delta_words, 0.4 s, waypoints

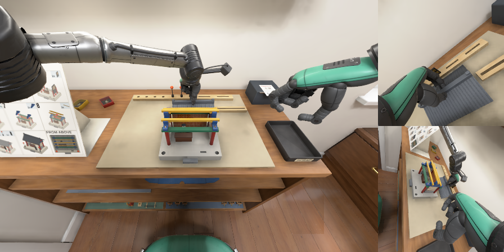R 236 202 221, -1 100 0, -77 -1 64, 17, tips 17 25 107, 17 70 108, 6 44 74, -10 40 66, -21 39 59. L 19 324 455, -1 100 -1, 1 -1 -100, 7, tips 15 -36 124, 24 -58 125, 7 -58 125, -10 -41 58, -21 -41 53. Base. Head 0 33. Camera 390, 0 73 68, 100 0 0

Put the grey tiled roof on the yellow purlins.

R right 0 open 1t500500500i500500500m500500500r500500500l500500500 L left 1 up 63 near 12 tipaway 0 close 7t502483494i499508497m499508497r499499499l500499498 B500500500 E500500
